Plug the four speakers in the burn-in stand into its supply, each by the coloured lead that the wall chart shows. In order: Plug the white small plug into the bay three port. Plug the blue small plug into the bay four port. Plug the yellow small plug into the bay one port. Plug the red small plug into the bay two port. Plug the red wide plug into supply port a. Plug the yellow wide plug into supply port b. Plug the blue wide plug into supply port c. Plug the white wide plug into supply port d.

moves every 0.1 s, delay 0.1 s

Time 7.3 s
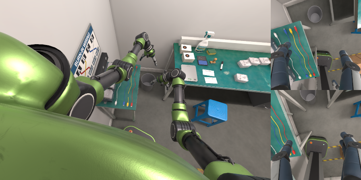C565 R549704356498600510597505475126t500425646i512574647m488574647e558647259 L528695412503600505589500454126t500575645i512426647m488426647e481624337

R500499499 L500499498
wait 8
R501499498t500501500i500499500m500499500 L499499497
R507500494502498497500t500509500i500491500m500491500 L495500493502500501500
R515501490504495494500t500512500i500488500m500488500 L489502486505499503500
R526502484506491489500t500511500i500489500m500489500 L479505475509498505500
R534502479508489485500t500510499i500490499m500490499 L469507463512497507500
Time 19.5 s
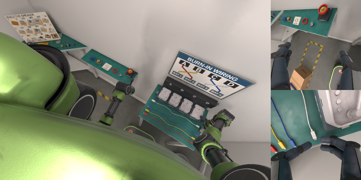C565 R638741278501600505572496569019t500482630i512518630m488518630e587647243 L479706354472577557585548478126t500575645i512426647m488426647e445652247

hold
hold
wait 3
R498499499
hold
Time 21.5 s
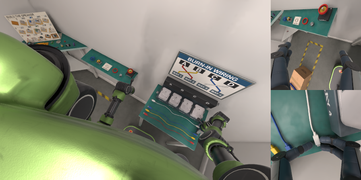C565 R636751274500600503571497570017t500484628i512518630m488518630e590645245 L479706354472577557585548478126t500575645i512426647m488426647e445652247

R492501489500497501500t500496502
R491501491499493501500
R490501494498489502500t500495503
R488501498497484503500
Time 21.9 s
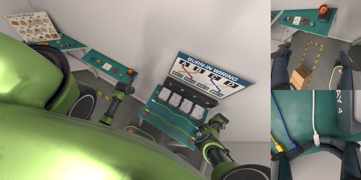C565 R634751272499600503568498573017t500483628i512518630m488518630e587647243 L479706354472577557585548478126t500575645i512426647m488426647e445652247

R488502501496481503500t500495503
R488502503497481503500t500495503
R489502503497483503500
R491502501498488502500
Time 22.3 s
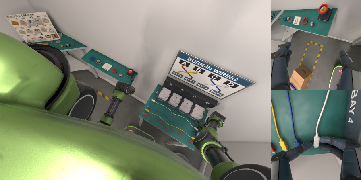C565 R631751272496600498552503585019t500482629i512518630m488518630e586647246 L479706354472577557585548478126t500575645i512426647m488426647e445652247

R494502500t500496503
hold
hold
R494502500
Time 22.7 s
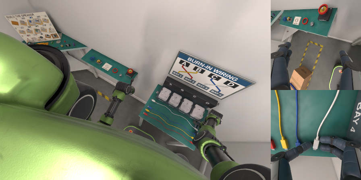C565 R630751273495600496545505589020t500481629i512518630m488518630e586647246 L479706354472577557585548478126t500575645i512426647m488426647e445652247

R492502501
R492501502
Rm500500501
R496502500
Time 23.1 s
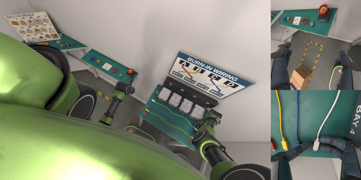C565 R629751274495600496544505589020t500480630i512518630m488518630e584647246 L479706354472577557585548478126t500575645i512426647m488426647e445652247

R497502499t500498502
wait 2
Rt500505500i500495500m500495500
Rt500506499
Rt500506499i500495500m500495500
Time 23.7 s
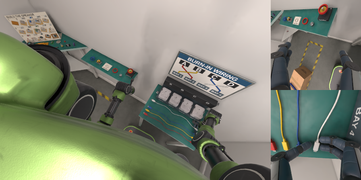C565 R628751274495600496545506589014t500483630i512515630m488514631e584647246 L479706354472577557585548478126t500575645i512426647m488426647e445652247

Rt500505500i500495500m500495500
Rt500505500i500495500m500495500
Rt500500501i500499500m500500501
Rt500505497i500497498m500497498
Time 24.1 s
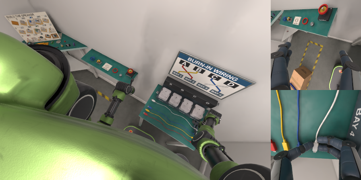C565 R628751274495600496545505589008t500486630i512511631m488511631e584647246 L479706354472577557585548478126t500575645i512426647m488426647e445652247

Rt500511492i500492495m500492495
Rt500515489i500489493m500489493
Ri500489494m500488494
Rt500513492
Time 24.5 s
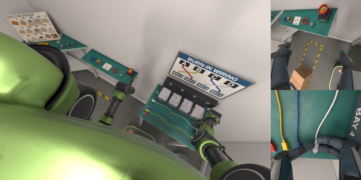C565 R628751274495600497545505589004t500489626i512510629m488511630e584647246 L479706354472577557585548478126t500575645i512426647m488426647e445652247

hold
hold
hold
R498499498
R498497498
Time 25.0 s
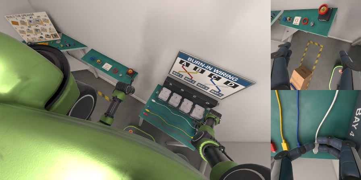C565 R628751274495600497545505589004t500490626i512510629m488511630e584647246 L479706354472577557585548478126t500575645i512426647m488426647e445652247

R498493498501499500500
R498489499502497499500
R496485499505494496500
R494482499507491494500
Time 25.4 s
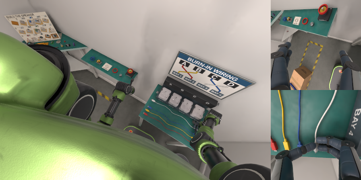C565 R628748273496600499542503591001t500492625i512509630m488511631e580650242 L479706354472577557585548478126t500575645i512426647m488426647e445652247

R493480498510487492500i500489493m500487492
R492478498512484490500
R492477498513482490500
R491477498514481490500
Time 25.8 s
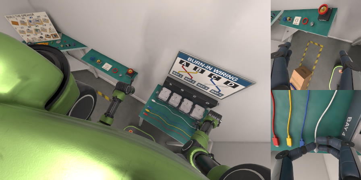C565 R626742273505599511526488596001t500492625i512509630m488511631e566655231 L479706354472577557585548478126t500575645i512426647m488426647e445652247

R492478498514480490500
R491479499514480491500
R490480500514480492500
R489482502513480493500
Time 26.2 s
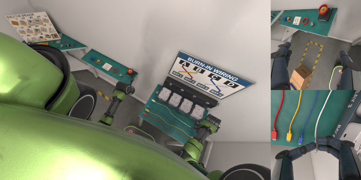C565 R624735274510596527505473596001t500492625i512509630m488511631e554656221 L479706354472577557585548478126t500575645i512426647m488426647e445652247

R485486504513479494500
R482490507513478495500
R479493510513478497500
R478496512512478498500
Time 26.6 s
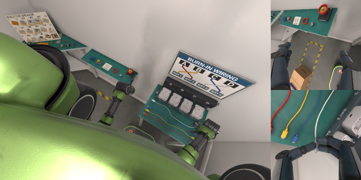C565 R619731276508590543480460589001t500492625i512509630m488511631e545655214 L479706354472577557585548478126t500575645i512426647m488426647e445652247

R477497514511477500500
R477498514511477502500
R477498515510477504500
R477497515509477505500
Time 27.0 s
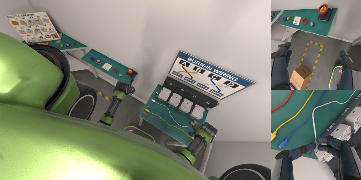C565 R611730281495584554459449576001t500492625i512509630m488511631e542655211 L479706354472577557585548478126t500575645i512426647m488426647e445652247

R477497515508477506500
R478498515507477508500
R481501516506477509500
R485504517505477510500
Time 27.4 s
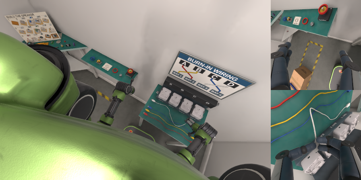C565 R603729286474578557446439558001t500492625i512509630m488511631e544655213 L479706354472577557585548478126t500575645i512426647m488426647e445652247

R490509519504477511500
R495513520502478512500
R498516520501479512500
R500517519501482511500
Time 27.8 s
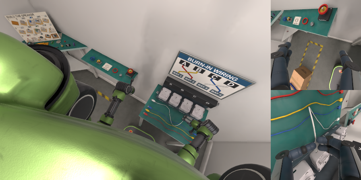C565 R600732292450571550441430541001t500492625i512509630m488511631e554656221 L479706354472577557585548478126t500575645i512426647m488426647e445652247

R500515518500486509500
R500512516500490507500
R500508514
R499505511
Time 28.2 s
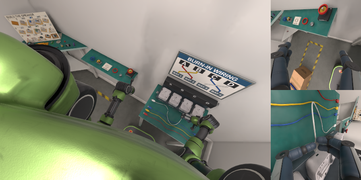C565 R599737298436565541443424531001t500492625i512509630m488511631e564655230 L479706354472577557585548478126t500575645i512426647m488426647e445652247

R499503508
R499502505
R499501503
hold
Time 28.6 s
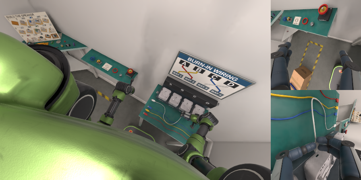C565 R599739301435564540443423530001t500492625i512509630m488511631e566655232 L479706354472577557585548478126t500575645i512426647m488426647e445652247

hold
hold
R501499502502499502500
R502499505504499503500
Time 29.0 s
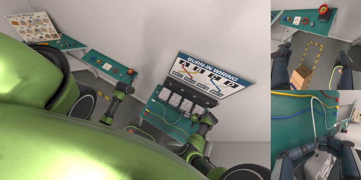C565 R599739302435564540444423530001t500492625i512509630m488511631e566655232 L479706354472577557585548478126t500575645i512426647m488426647e445652247

R504499507504499503500
R504499508
R504499508501500501500
R505498508
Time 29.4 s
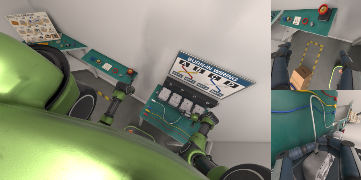C565 R600739304432560542446420527001t500492625i512509630m488511631e569654234 L479706354472577557585548478126t500575645i512426647m488426647e445652247

R505498508
R506497510
R507497511
R508496511
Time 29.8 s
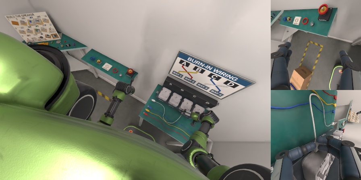C565 R601738307432560542446420527001t500492625i512509630m488511631e572653237 L479706354472577557585548478126t500575645i512426647m488426647e445652248

R507497509
hold
hold
hold
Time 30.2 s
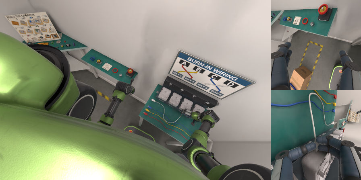C565 R602738307432560542446420527001t500492625i512509630m488511632e572653238 L479706354472577557585548478126t500575645i512426647m488426647e445652248

R503497504
R501498500
R500498498
R499499497
hold
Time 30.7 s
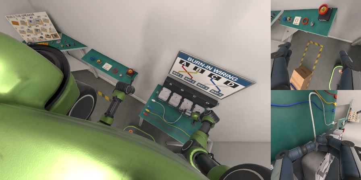C565 R601738306432560542446420527001t500492625i512509630m488511632e571653236 L479706354472577557585548478126t500575645i512426647m488426647e445652247

hold
hold
hold
R499499499
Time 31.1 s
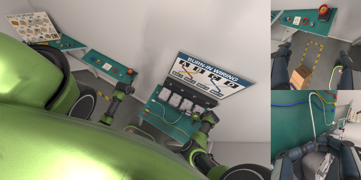C565 R601738305432560542446420527001t500492625i512509630m488511632e571653235 L479706354472577557585548478126t500575645i512426647m488426647e445652247

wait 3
Rt500509495i500491494m500489492
Rt500504498i500496498m500495497
Rt500499500i500501500m500501500
Rt500498500i500502500m500502500
Rt500497500i500504500m500503500
Rt500496500i500505500m500504500
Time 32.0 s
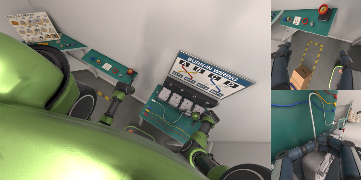C565 R601738305432560542446420527004t500490625i512510630m488512632e571653235 L479706354472577557585548478126t500575645i512426647m488426647e445652247

Rt500493502i500506500m500506499
Rt500493503i500505500m500504499
hold
Rt500498502
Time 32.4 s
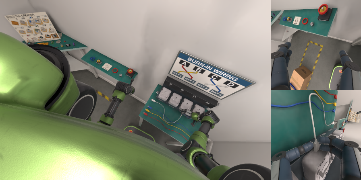C565 R601738305432560542446420527017t500483627i512516630m488517631e571653235 L479706354472577557585548478126t500575645i512426647m488426647e445652247

hold
R500497498t500499501
R501494496
R499486493
R497478491
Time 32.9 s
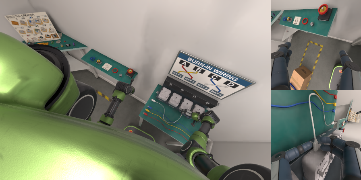C565 R602737305432560542446420527019t500482629i512517630m488518631e570654234 L479706354472577557585548478126t500575645i512426647m488426647e445652247

R495474488500502499500
R495473486501506497500
R499480483501511494500
R504488482500516491500
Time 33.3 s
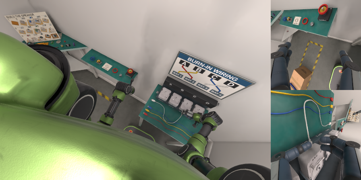C565 R601729301437562546445422530019t500481629i512517630m488518631e562655227 L479706354472577557585548478126t500575645i512426647m488426647e445652247

R509495480500519489500
R511498480499521489500
R512500480499522489500
R513501480498523490500
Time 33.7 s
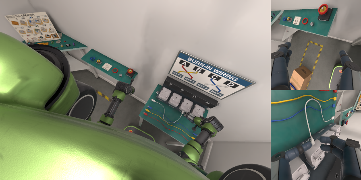C565 R604728296454569556444429541019t500481629i512517630m488518631e552656219 L479706354472577557585548478126t500575645i512426647m488426647e445652247

R513501480497524490500
R513501480496524491500
R513501480494524492500
R513501480494524494500
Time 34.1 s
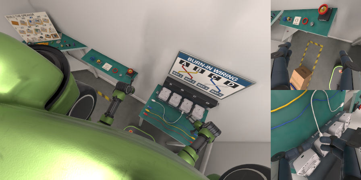C565 R609728289478575563450436558019t500481629i512517630m488518631e544655214 L479706354472577557585548478126t500575645i512426647m488426647e445652247

R514501481493524495500
R514501481492524496500
R514501482490523498500
R513501481489523499500
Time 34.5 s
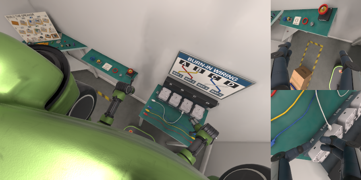C565 R614729283499580559465444575019t500481629i512517630m488518631e542655212 L479706354472577557585548478126t500575645i512426647m488426647e445652247

R514501482489523501500
R514502482489523501500
R513504483488522503500
R511506483487522504500
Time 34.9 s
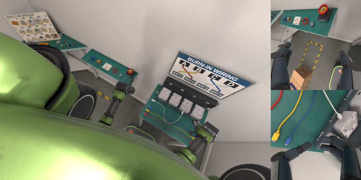C565 R620730276514588545490456589019t500481629i512517630m488518631e545655213 L479706354472577557585548478126t500575645i512426647m488426647e445652247

R509509483487522505500
R507512483487521506500
R506514483487521507500
R505515483487520508500
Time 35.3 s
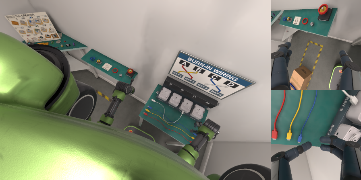C565 R623734270517594528515469594019t500481629i512517630m488518631e551656218 L479706354472577557585548478126t500575645i512426647m488426647e445652247

R505515483487520509500
R505515484487519509500
R504512487490515507500
R503508490492511505500
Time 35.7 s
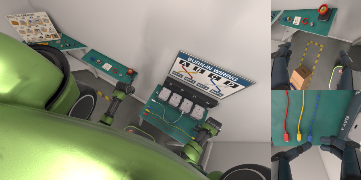C565 R624738265513598513535483592019t500481629i512517630m488518631e559656224 L479706354472577557585548478126t500575645i512426647m488426647e445652247

R501504494496506503500
R500502496497504502500
hold
hold
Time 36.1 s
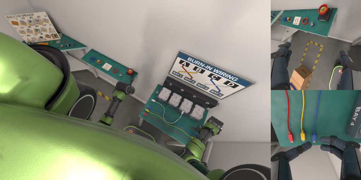C565 R625740263510599506543490590019t500481629i512517630m488518631e561656226 L479706354472577557585548478126t500575645i512426647m488426647e445652247

hold
hold
hold
R500504500499500503500
R500509500497500506500
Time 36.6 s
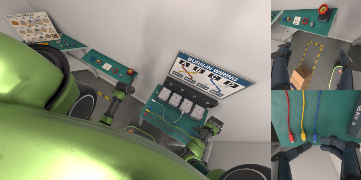C565 R625741263508600505544492590019t500481629i512517630m488518631e562656227 L479706354472577557585548478126t500575645i512426647m488426647e445652247

R501517500494500511500
R501522500493499513500
R501523501494500511500
R500520500
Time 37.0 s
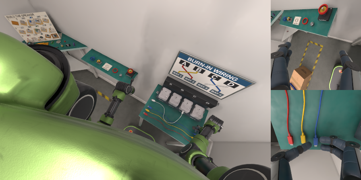C565 R625748263496600498544504590019t500481629i512517630m488518631e572653234 L479706354472577557585548478126t500575645i512426647m488426647e445652247

R499514499
R498509499
R498504499
hold
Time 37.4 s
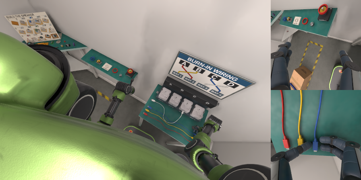C565 R625751263495600497544505590019t500481629i512517630m488518630e576652237 L479706354472577557585548478126t500575645i512426647m488426647e445652247

hold
hold
Rt500504500i500496500m500496500
Ri500495500
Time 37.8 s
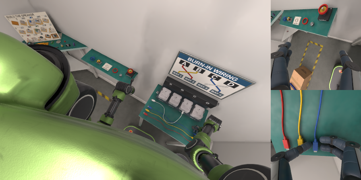C565 R625751263495600497544505590018t500482629i512517630m488517630e576652237 L479706354472577557585548478126t500575645i512426647m488426647e445652247

Rt500504501m500496501
Rt500504501i500495500m500496501
Rt500504501i500495501m500496501
Rt500505500i500495500m500495500
